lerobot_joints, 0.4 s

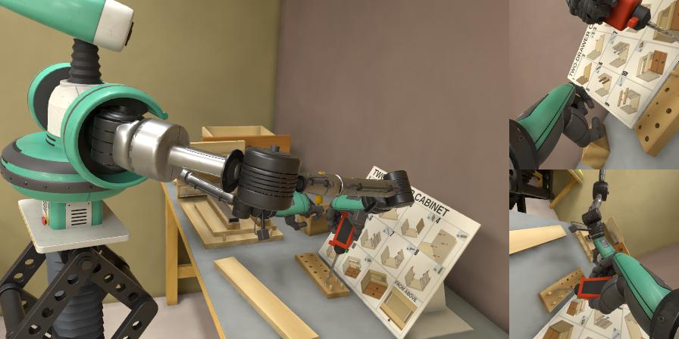R joints 85 59 -94 63 146 -77 -116, 527 -307 170, 23 29 -93, -24 94 24, 35, tips 2 16 123, 20 64 124, 4 68 124, -12 72 121, -29 67 109. L joints 54 5 -83 75 -31 -58 65, 591 -120 108, 73 13 -67, -64 49 -59, 10, tips 17 -29 106, 18 -65 108, 7 -44 74, -10 -40 66, -21 -39 60. Torso joints 321. Base. Camera -234 -1080 646, 52 80 -30, 85 -53 5
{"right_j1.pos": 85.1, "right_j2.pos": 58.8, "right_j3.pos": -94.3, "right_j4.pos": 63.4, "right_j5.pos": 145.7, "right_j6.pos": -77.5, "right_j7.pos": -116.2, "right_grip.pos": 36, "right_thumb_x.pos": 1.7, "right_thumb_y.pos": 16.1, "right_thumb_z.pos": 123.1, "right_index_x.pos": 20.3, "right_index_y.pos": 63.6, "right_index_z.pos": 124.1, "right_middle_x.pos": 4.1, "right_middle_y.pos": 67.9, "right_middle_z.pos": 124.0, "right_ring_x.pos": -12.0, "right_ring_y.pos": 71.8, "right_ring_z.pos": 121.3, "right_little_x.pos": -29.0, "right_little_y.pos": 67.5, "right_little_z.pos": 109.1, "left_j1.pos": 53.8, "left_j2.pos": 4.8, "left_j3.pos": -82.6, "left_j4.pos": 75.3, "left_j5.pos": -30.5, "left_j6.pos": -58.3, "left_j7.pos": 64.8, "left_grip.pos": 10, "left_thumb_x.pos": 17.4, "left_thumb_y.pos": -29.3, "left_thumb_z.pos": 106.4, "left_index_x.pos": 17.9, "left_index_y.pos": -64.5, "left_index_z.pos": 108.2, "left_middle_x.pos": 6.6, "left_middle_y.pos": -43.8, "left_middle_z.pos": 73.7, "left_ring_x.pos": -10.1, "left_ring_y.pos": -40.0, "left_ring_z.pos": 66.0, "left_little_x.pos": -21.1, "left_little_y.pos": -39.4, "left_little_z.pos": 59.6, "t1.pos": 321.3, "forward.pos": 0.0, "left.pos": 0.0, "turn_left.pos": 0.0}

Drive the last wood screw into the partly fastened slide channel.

{"right_j1.pos": 84.8, "right_j2.pos": 58.9, "right_j3.pos": -94.2, "right_j4.pos": 63.7, "right_j5.pos": 145.7, "right_j6.pos": -77.1, "right_j7.pos": -116.4, "right_grip.pos": 21, "right_thumb_x.pos": 6.6, "right_thumb_y.pos": 63.3, "right_thumb_z.pos": 106.3, "right_index_x.pos": 20.0, "right_index_y.pos": 42.8, "right_index_z.pos": 115.4, "right_middle_x.pos": 4.2, "right_middle_y.pos": 55.6, "right_middle_z.pos": 119.8, "right_ring_x.pos": -12.2, "right_ring_y.pos": 66.6, "right_ring_z.pos": 119.9, "right_little_x.pos": -27.5, "right_little_y.pos": 66.2, "right_little_z.pos": 109.0, "left_j1.pos": 53.8, "left_j2.pos": 4.8, "left_j3.pos": -82.6, "left_j4.pos": 75.3, "left_j5.pos": -30.5, "left_j6.pos": -58.2, "left_j7.pos": 64.8, "left_grip.pos": 11, "left_thumb_x.pos": 17.2, "left_thumb_y.pos": -28.4, "left_thumb_z.pos": 106.5, "left_index_x.pos": 17.9, "left_index_y.pos": -64.5, "left_index_z.pos": 108.2, "left_middle_x.pos": 6.6, "left_middle_y.pos": -43.9, "left_middle_z.pos": 73.8, "left_ring_x.pos": -10.2, "left_ring_y.pos": -39.9, "left_ring_z.pos": 66.0, "left_little_x.pos": -21.6, "left_little_y.pos": -39.4, "left_little_z.pos": 59.0, "t1.pos": 321.3, "forward.pos": 0.0, "left.pos": 0.1, "turn_left.pos": 0.0}
